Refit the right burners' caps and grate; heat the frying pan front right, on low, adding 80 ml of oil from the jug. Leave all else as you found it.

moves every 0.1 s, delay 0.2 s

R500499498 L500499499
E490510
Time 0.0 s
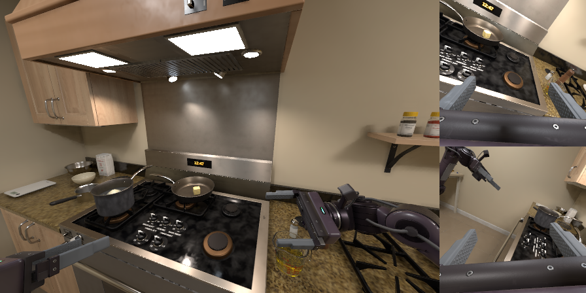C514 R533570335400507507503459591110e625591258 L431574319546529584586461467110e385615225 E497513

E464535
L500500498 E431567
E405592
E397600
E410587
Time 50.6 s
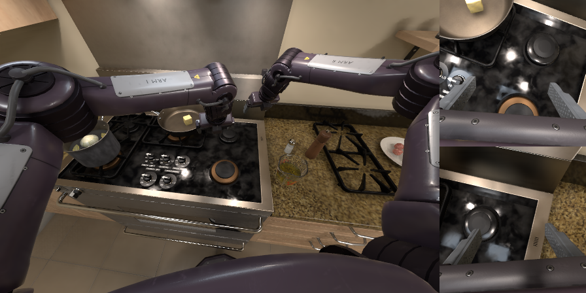C550 R542612401489587548598500521096e590534306 L494612366491587548598500518110e439535294 E490549

hold
hold
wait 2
R499499498
R498499497 L498499498
hold
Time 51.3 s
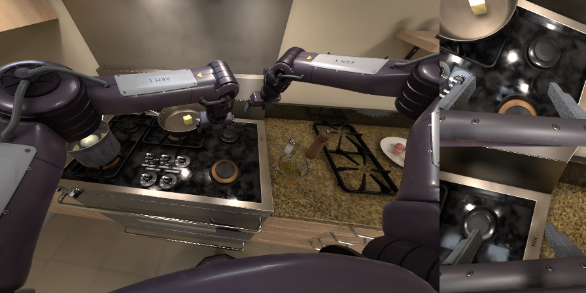C550 R543611401489587549598500521096e590533305 L494611367489587549598500521110e440535294 E490549

hold
hold
hold
B499494498
B497485493
B495474489
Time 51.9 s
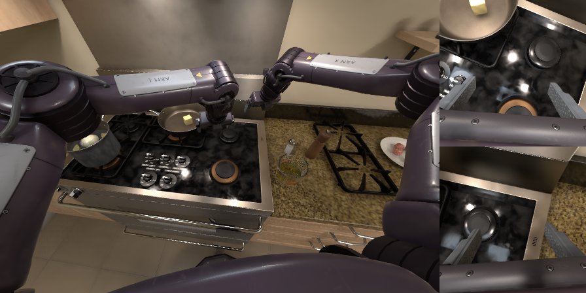C550 R543611401490587549598500521096e591533305 L493611367490587549598500521110e440535294 E490549

B493464484
B492456481
B491452479
B490450478
B490450478
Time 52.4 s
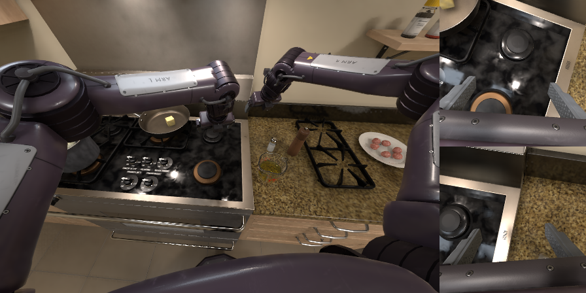C550 R543611401490587549598500520096e588533306 L494611367490587549598500521110e437535294 E490549

R496498498 B491452479
B492458481
B493465484
B495474489
B497485494
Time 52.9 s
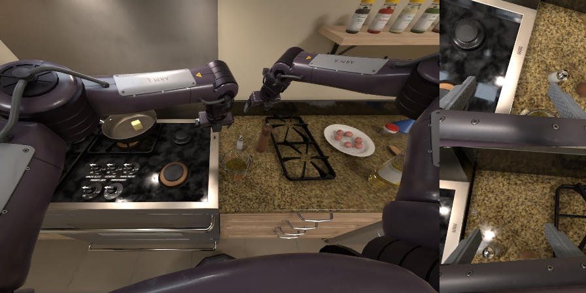C550 R542612401489587549598501521096e587533306 L493611367489587549598501521110e436535294 E490549

B499494497
B500493496
B500484493
B499472489
B499463484
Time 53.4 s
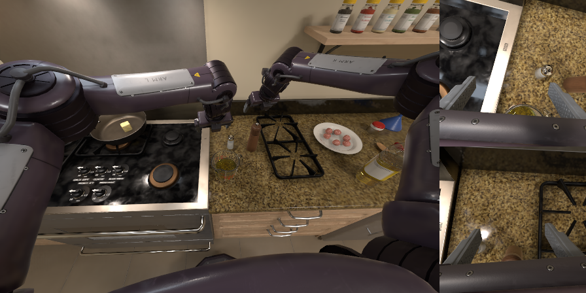C550 R542611401490587549598500521096e591533306 L493611368490587549598500521110e440535294 E490549

B498456481
B498451479
B498449478
B498450479
B498453480
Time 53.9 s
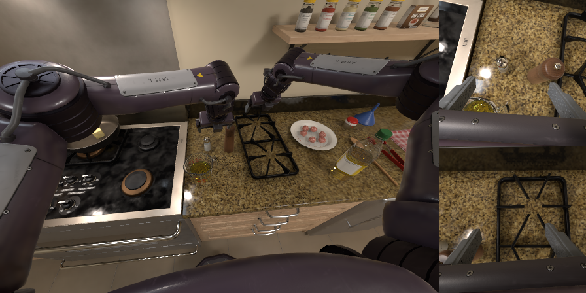C550 R543612401489587549598501520096e586534305 L494611367489587549598501521110e436535293 E490549

B498458482
B498465484
B499474488
B500484493
hold
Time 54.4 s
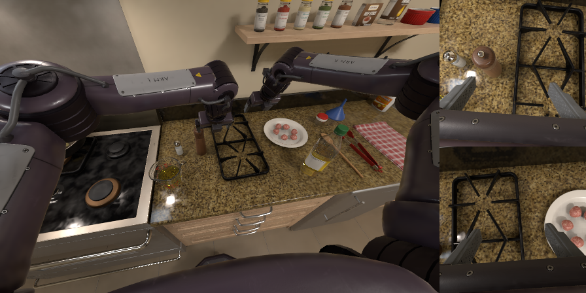C550 R542612401489587549598501521096e587533305 L493611367489587549598501521110e436535293 E490549

hold
hold
hold
hold
hold
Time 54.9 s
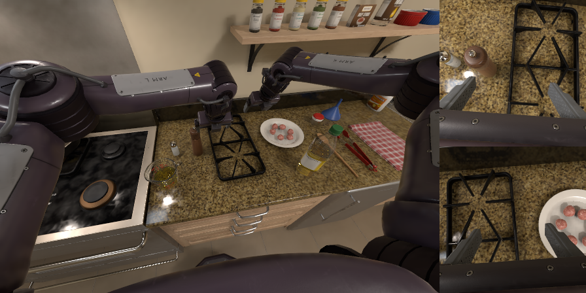C550 R542611401490587549598500521096e591533306 L493611367490587549598500521110e440535294 E490549

hold
hold
hold
R498504498500500500460 L497504498500500500460
R499511499500500500460 L499512499500500500460
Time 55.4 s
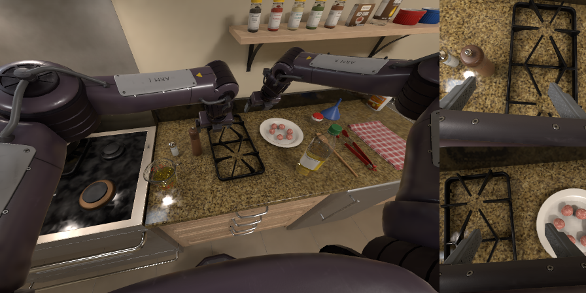C550 R543611401489587549598500521096e590534305 L493611367489587549598500521110e439535294 E490549

R499522500500500500460 L499523500500500500460
R496531501 L497532500
R495537502501499499500 L496537501
R495538503501499499460 L495539502501499499460
R495538504501500500465 L495539504501499499460
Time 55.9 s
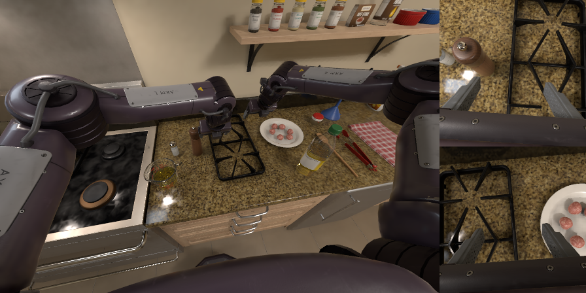C550 R542623402489587548598500521081e589538308 L492623368489587548598501521089e440540296 E490549

R496537506501500500500 L496538506501500500468
R497536508e483528511 L497537507
R497535509e482530510 L497536508
R497532507e482526509 L497533508
R498528505 L497529506
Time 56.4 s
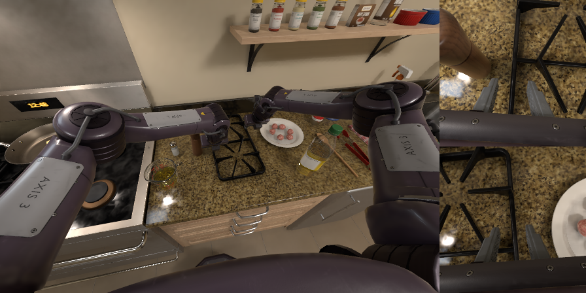C550 R540644406490587549598500521038e583550312 L491644372489586549598500522038e442553297 E490549

R498522503 L498522503
R498517502 L498517502
R499513501 L499513501
R499509500 L499510500
R500504499500500500500
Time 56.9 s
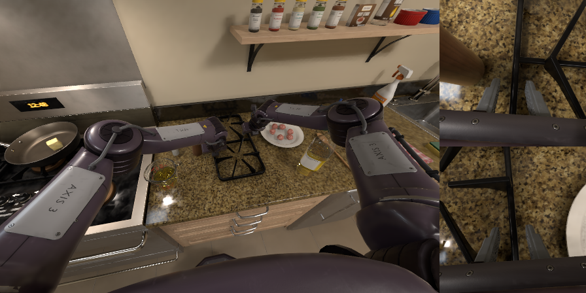C550 R539658409490587549598500521038e577560315 L490658375489586549598500521038e447563297 E490549

R500500499 L498501499
hold
hold
hold
hold
hold
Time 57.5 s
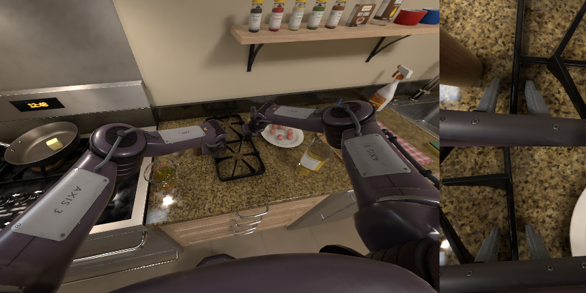C550 R539660409489587549598500522038e575562315 L490661376489586549598500521038e448565297 E490549

R500498498
hold
hold
hold
R500499498500500500462 L499499498500500500462
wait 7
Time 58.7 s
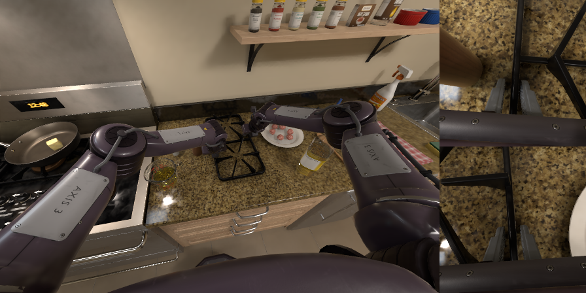C550 R540660409489587549598500522016e575562315 L490661376489586549598500521016e448565297 E490549

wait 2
R500494498 L497495498
R500490498 L497490497
R500484498 L497485497
R500477497 L498478496
R500467496502499500500 L499469493501499500500
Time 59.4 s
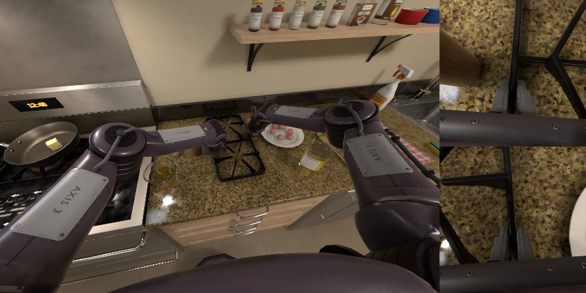C550 R539660408489587549598500522012e576561314 L491660375489587549598500521011e448564296 E490549

R501460494502498500500 L501459489502498500500
R504452490502497500500 L505454484502497500500e499476501
R506450488502496500500 L508454481502496500500e502477500
R504451491 L506453484502496500500e502477499
R501451495502497500500 L503453489501497500500
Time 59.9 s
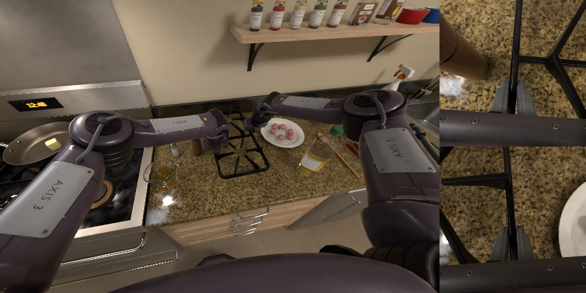C550 R540648405489588547597500524012e583553311 L492647370488587547597500524011e445555296 E490549

R497449499 L497452495
R492449500502499500500 L492452497
R488449500e492481500 L487452497
R486449498e491481500 L485452496502499500500
R486451497e490484500 L485454494e493474494
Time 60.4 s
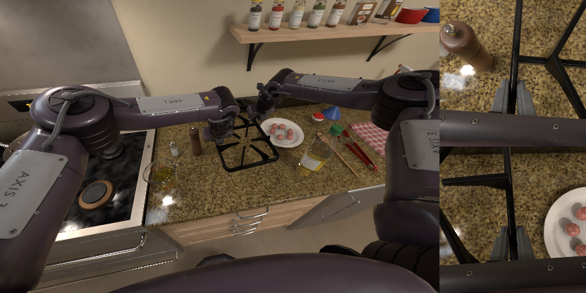C550 R540626402487588546596500528012e587542308 L493626366487587547596500527011e442543295 E490549

R487455497e490486501 L486457494e496473492
R490464497e490489501 L489467495e498479493
R494474498e492493502 L492477496e500486495
R497483499e494497502 L495485497e502493498
Re495499502 L497490498e503498500
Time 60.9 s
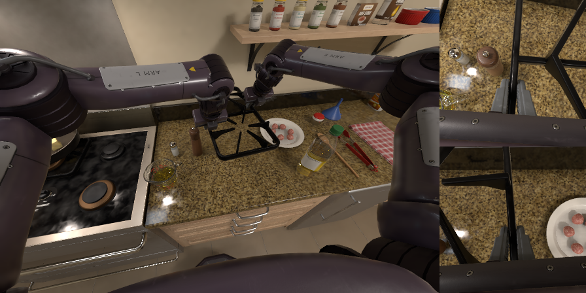C550 R534607402487588546596500528012e585533307 L488607365486587547596500528011e437530291 E490549

Le503501501
hold
R499488498
B499503499
B498508497
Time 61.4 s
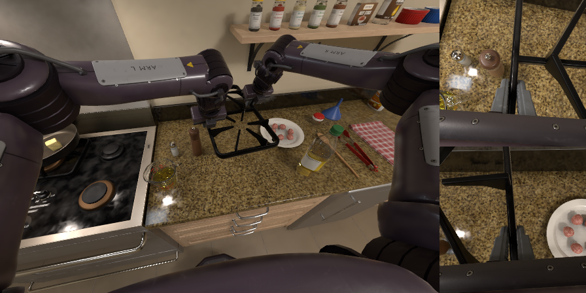C550 R533606402487588546596500528012e585533306 L487605365486587547596500528011e436529290 E490549

B497515495
B496521494
B495527492
B494533490
B494538488
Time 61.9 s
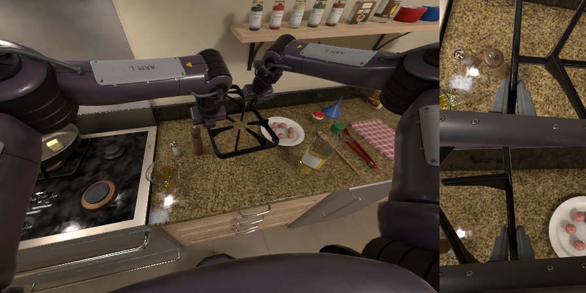C550 R533606401486588546596500528012e583532306 L486605365486587547596500528011e435529290 E490549

B493543487
B491547486
B490552484
B490556483
B490560482
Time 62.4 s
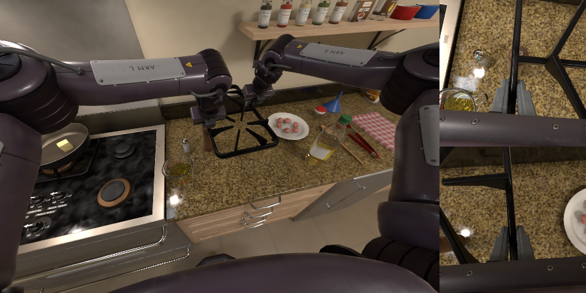C550 R533606401487588546596500528012e584532306 L486605365486587547596500528011e435529290 E490549

B489562481
B489565480
B488568479
B488570479
B488570478
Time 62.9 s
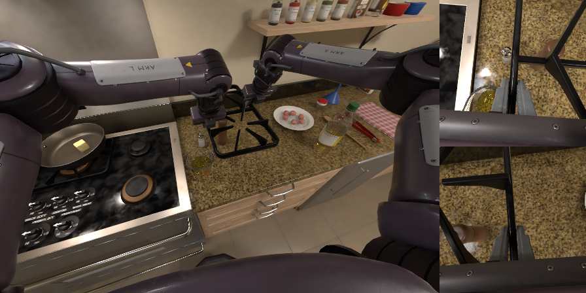C550 R533606402487588546596500528012e584532307 L487605365486587547596500528011e436529290 E490549

B488571478
B487572478
B488571479
B488571479
B488569479
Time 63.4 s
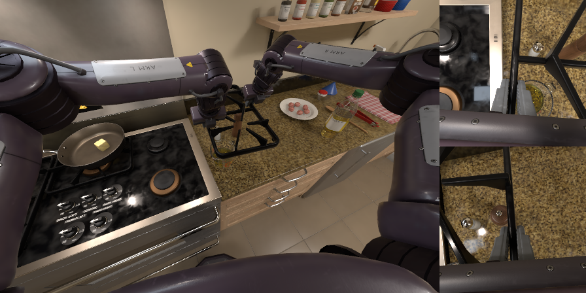C550 R533606402487588546596500528012e585533307 L487605365486587547596500528011e436529290 E490549

B488567479
B489564480
B489561481
B490558482
B491555483
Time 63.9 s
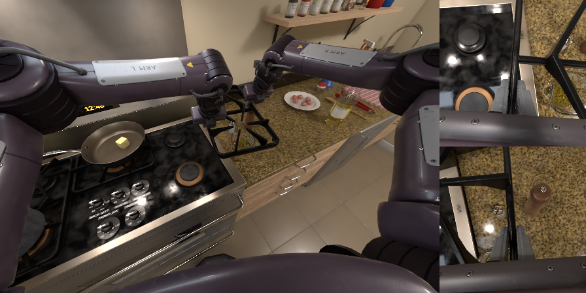C550 R534606402487588546596500528012e585533307 L487605365486587547596500528011e437529291 E490549

B491550485
B491545486
B493540488
B494536489
B495530490
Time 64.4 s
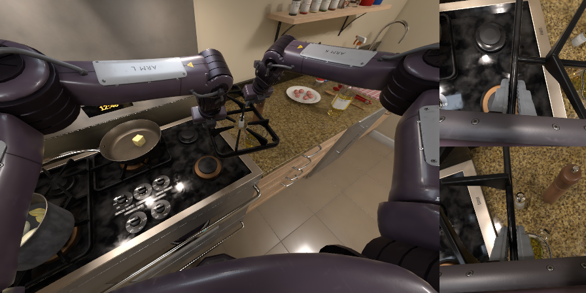C550 R534606402487588546596500528012e586533307 L487605365487587547596500528011e437529291 E490549

B495524492
B496518495
B498512497
B499506498
hold
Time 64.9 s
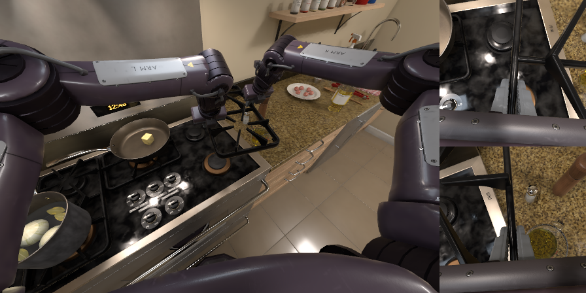C550 R534606402487588546596500528012e586533307 L487605365486587547596500528011e437529291 E490549

hold
hold
hold
hold
R497493495500500500500 L497494495500500500500
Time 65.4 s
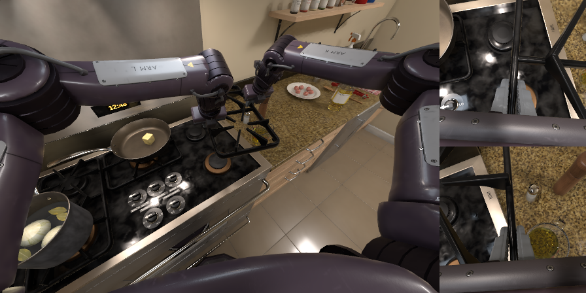C550 R533606402486588546596500528012e585533306 L487605365486587547596500528011e436529290 E490549

R493497497500498500500 L495498494500498500500
R487501501501496500500 L492503494501496500500e503501501
R475507505502493500500 L484510494502493500500e501499500
R466515506502491500500 L478517493501491500500e498506502
R459519507502490500500 L474521492501490500500e497513505
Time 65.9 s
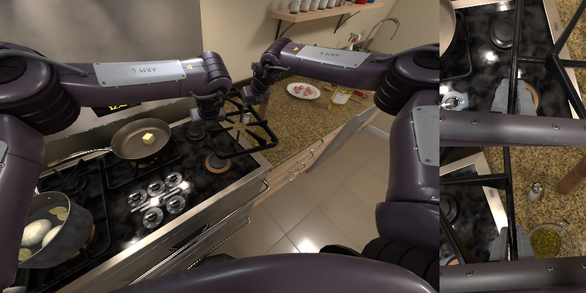C550 R531608402486588545595500531012e582534308 L485608364485588546595500531011e436529291 E490549

R457520507501489500500 L473522492501489500500e496515505
R458521506502489500500 L475522491501489500500e497516505
R462521504502490501500 L478523491501490500500e498517505
R471522500502493501500 L482524491501493500500e498517505
R478523496502496501500 L486526490501496500500e499517505
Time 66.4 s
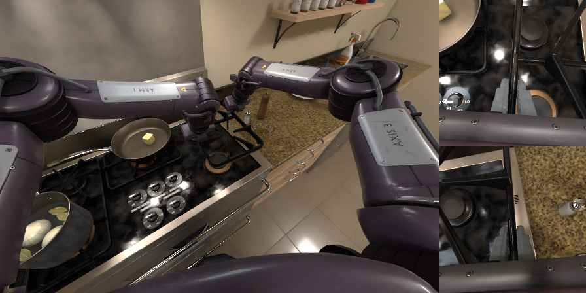C550 R511623407478588541588500548012e566542314 L473622362477587543588500548011e433535291 E490549

R485524492502498501500 L488527489501498500500e497518504
R489523491 L491526490e496522504
R493522492 L493524491
R494520493 L495522492
R497517494 L497519494500500500500
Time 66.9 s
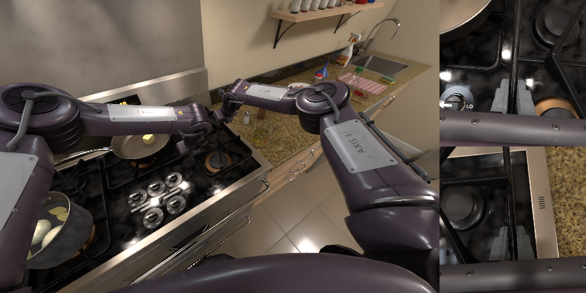C550 R499641407474588540584500555012e556553316 L465640359473587542584499555011e429544293 E490549

R499514495 L498516495
R500509495 L500511495
R501503495 L501506495
R501501496 L501503496
R501501496 L500502496
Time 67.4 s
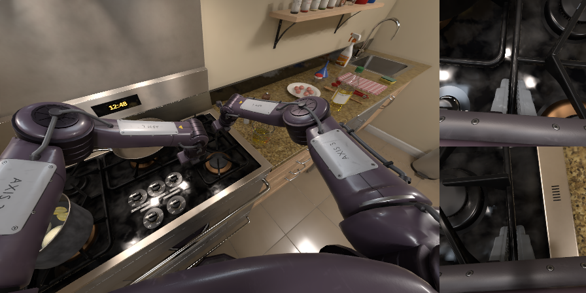C550 R497654406474588540584500555012e552562316 L463653357473587542584500555011e429552294 E490549

R500501496 L500502496
R501501495 L500502496
R501498496500500499500 L500499496
hold
hold
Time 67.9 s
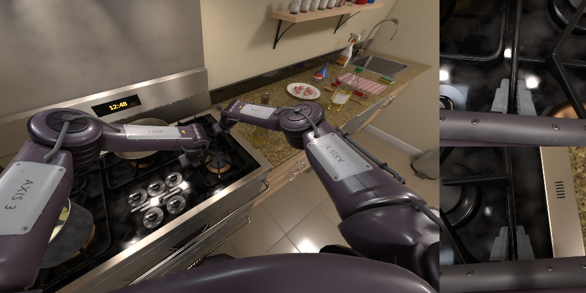C550 R497657407472587542583500555011e551565316 L463657358472586542584500555011e430555295 E490549

R501500496500500499529 L499500497500500499534
hold
hold
hold
hold
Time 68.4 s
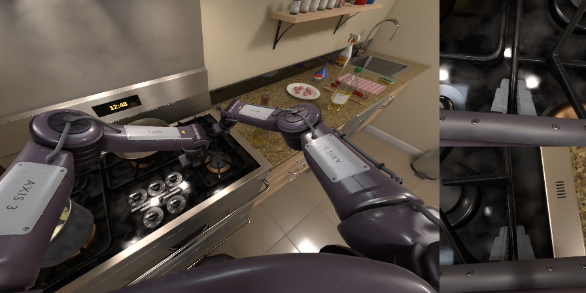C550 R497657408473587542583500555017e550566317 L463658359472586542583500555011e430556296 E490549

L500500498
hold
hold
hold
hold
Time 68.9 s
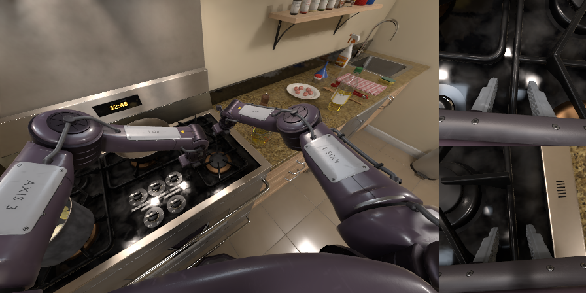C550 R497658408473587541583499555041e550566317 L463658359473587542583499555045e430556296 E490549

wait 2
R501497498 L500495498
R501495497 L501489497
R501492496 L501479495
R502488495 L499467493
R503482495 L492458493e488474495
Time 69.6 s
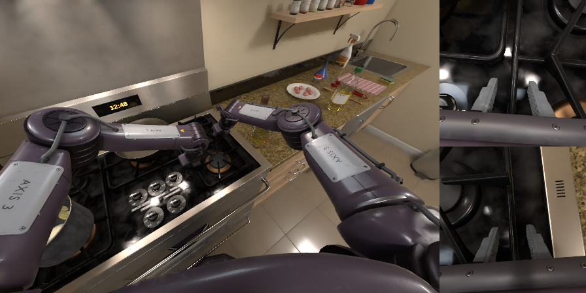C550 R497657407473587541583499555041e550565317 L464655358473587542584499555045e430554296 E490549

R502478494 L482454495e481470491
R502475494 L473454496500502500500
R501472495 L468457497500505500500
R499470496 L464461498500508500500
R497469497500501501500 L461467498500512500500
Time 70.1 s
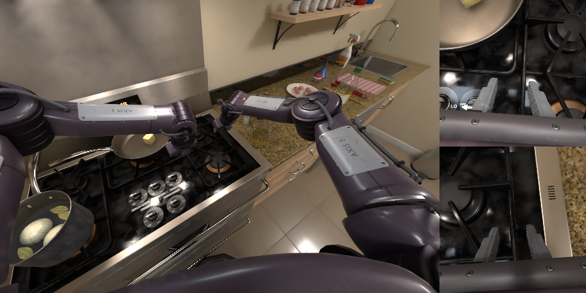C550 R498647406473587542583499555041e556558318 L455632356474586543585499553045e419540291 E490549

R494470496 L460476498501516500500
R489471495500502502500 L463486498501518500500
R484474493500503503500 L465492498501518500500e466500468
R480479491500504504500 L466495499501518500500
R476484491501505505500 L468496499501518500500
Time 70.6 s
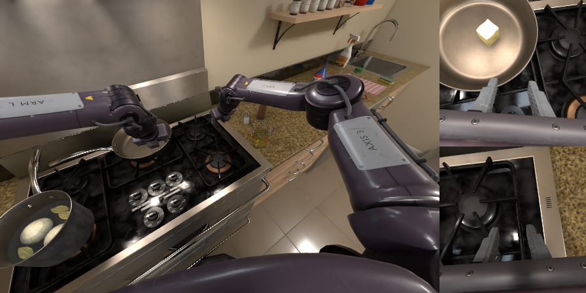C550 R495631404472586543585501553041e560549318 L435619355487586549596499528045e396533274 E490549

R474490490501505505500 L469496498501519500500e475514471
R473494489500505506500 L468496498501519500500e477517471
R471496489500505506500 L467496498501518500500
R472497490501506506500 L468496498501518501500
R472498489501506506500 L469496497501519501500
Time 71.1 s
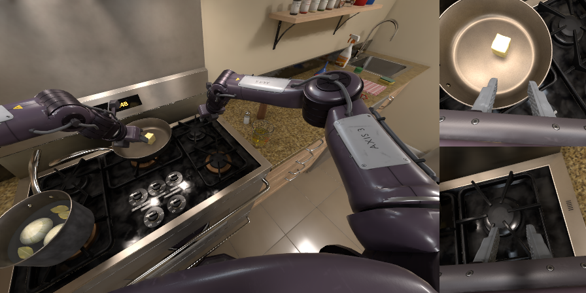C550 R481625399468583546589510545041e558547318 L417617355505585552600498494045e381537256 E490549

R474499489501505506500 L469495497501519500500
R472498489501505506500e481505500 L469495497500518500500
R473497490501506506500e479504499 L469496497500518500500e498507500
R472497490501505506500 L469496497501519500500e501506506
R472498489500505506500 L468497496501519500500e503501509
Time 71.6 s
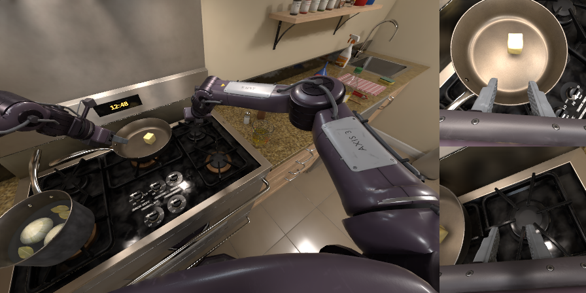C550 R464624394464579550592519535041e551550318 L399615354522585548591499460045e376541246 E490549

R473498489500506506500 L469495497501518501500e506499516
R475498490501506505500 L469496496500518501500e510498524
R477498491501505505500 L469496496500518500500e514498531
R481498492501504504500 L470497496501518500500e518499536
R486498494501503503500 L473498497501517500500
